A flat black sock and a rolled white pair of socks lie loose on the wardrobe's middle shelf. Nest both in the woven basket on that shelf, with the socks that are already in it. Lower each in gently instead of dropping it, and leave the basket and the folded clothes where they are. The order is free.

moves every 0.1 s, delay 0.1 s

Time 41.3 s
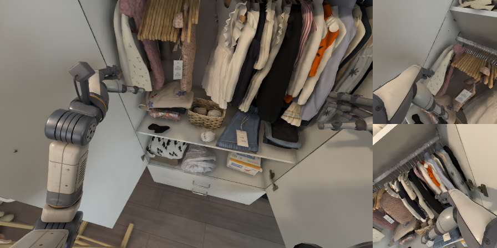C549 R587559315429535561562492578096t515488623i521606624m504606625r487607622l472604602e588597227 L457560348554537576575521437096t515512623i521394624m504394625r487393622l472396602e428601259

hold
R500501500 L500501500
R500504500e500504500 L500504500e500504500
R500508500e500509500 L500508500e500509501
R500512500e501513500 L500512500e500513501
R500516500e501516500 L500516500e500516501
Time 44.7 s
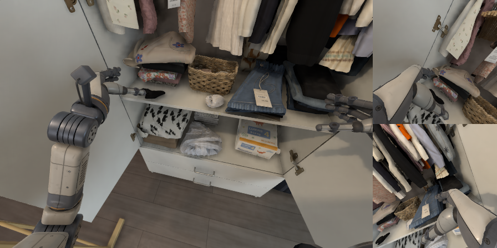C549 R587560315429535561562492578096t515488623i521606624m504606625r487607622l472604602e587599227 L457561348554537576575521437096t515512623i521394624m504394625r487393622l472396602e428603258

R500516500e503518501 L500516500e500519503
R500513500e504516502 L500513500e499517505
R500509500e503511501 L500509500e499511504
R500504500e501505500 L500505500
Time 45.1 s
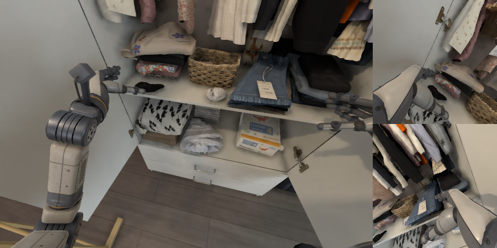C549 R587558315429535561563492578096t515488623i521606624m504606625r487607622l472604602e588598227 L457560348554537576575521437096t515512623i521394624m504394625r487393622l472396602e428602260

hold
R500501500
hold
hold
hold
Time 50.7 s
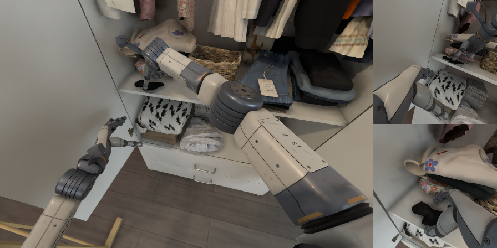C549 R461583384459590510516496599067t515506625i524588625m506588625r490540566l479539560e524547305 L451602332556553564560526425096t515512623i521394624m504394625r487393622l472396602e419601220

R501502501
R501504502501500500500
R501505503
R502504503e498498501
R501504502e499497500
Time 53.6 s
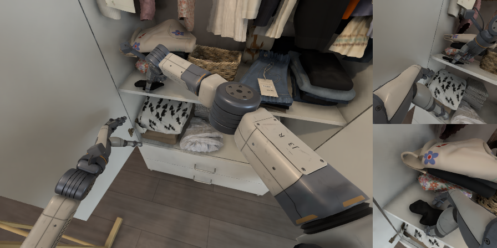C549 R462588386459591511516496599059t516507624i524580625m506582625r490540566l479539560e524548305 L451602332556553564560526425096t515512623i521394624m504394625r487393622l472396602e418601220

Rt499500500i500495500m500495500
Ri500495500m500495500
Ri500495500m500495500
Ri500495500m500495500
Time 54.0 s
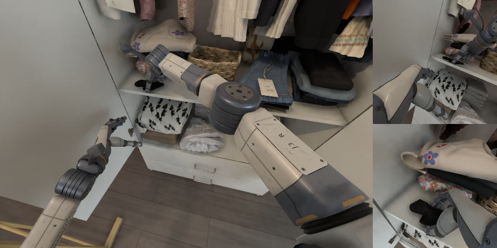C549 R462588386459591511516495599053t517507624i524573625m506576625r490540566l479539560e524548305 L451602332556553564560526425096t515512623i521394624m504394625r487393622l472396602e418601220

Ri500495500m500495500
Ri500495500m500495500
Ri500495500m500495500
Ri500495500m500495500
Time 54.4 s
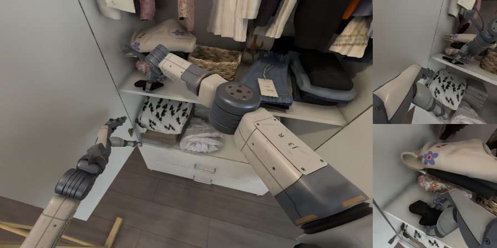C549 R462588386459591511516495599049t517506624i524568625m507572625r490540566l479539560e524548305 L451602332556553564560526425096t515512623i521394624m504394625r487393622l472396602e418601220

Ri500495500m500494500
Ri500494500m499494500
Ri500494500m499494500
Ri500493500m499494500
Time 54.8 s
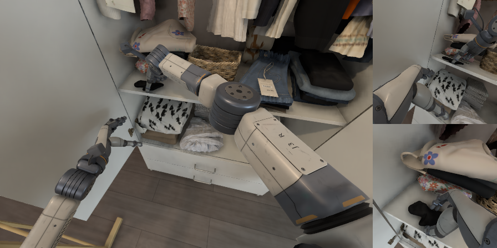C549 R462588386459590512516495599045t517506624i524563626m507568626r490540566l479539560e524548305 L451602332556553564560526425096t515512623i521394624m504394625r487393622l472396602e418601220

Ri499493499m500494499
Rt499502500i499492499m500493499
Ri499492499m500494499
Rm500495500
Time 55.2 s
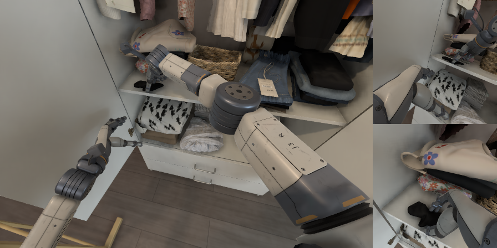C549 R463588386459590512516495599038t516506624i524556626m507563625r490540566l479539560e524548305 L451602332556553564560526425096t515512623i521394624m504394625r487393622l472396602e418601220

Ri500493499m499495500
Ri500493499m499494500
Ri499493498m499494499
Rm500493499
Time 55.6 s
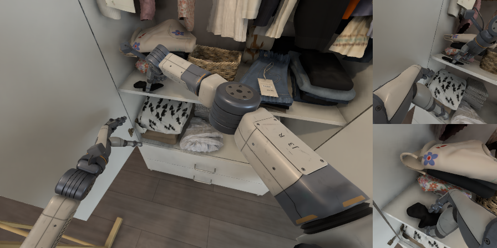C549 R463588386459590512516494598034t516505624i524550626m507560626r490540566l479539560e524547305 L451602332556553564560526425096t515512623i521394624m504394625r487393622l472396602e418601220

Rm500493499
hold
Rm499494499
Rm499493499
hold
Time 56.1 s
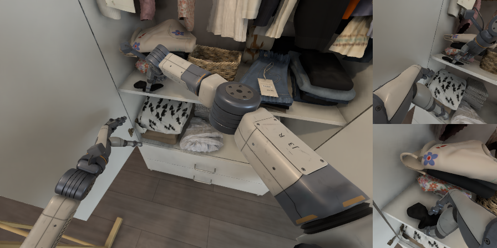C549 R463588386459590512516494598031t515504624i523546624m507556626r490540566l479539560e524547305 L451602332556553564560526425096t515512623i521394624m504394625r487393622l472396602e418601220

Rm500493499
Rm500493499
Ri501502501m500493499
Rt500517500i500499500m499494497
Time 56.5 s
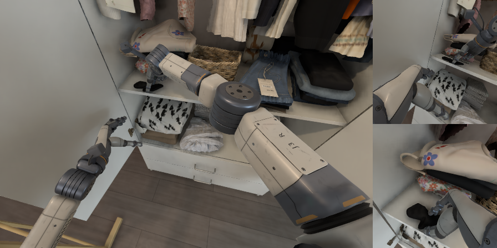C549 R463588386459590512516494598030t515504624i523544624m507553627r490540566l479539560e524547305 L451602332556553564560526425096t515512623i521394624m504394625r487393622l472396602e418601220

Rt501533496i497492496m498488493r500500497l500500498
Rt503547489i494485492m497480488l501500497
Rt503545485i494485491m496478487r500500497
Ri496489493m497482489r500500497l501501497
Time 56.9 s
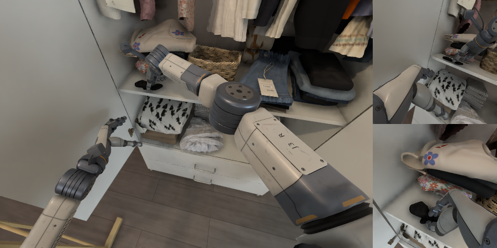C549 R462588386459590512516495599005t517524623i521540622m507547624r490540564l479539558e524548305 L451602332556553564560526425096t515512623i521394624m504394625r487393622l472396602e418601220

Rt502535486i495488493m498488493r500500497
R500507500t501535486r500500497l500500498
R500502499t500536485r500500497l500500498
R501496497500500499500t499536485l500500498
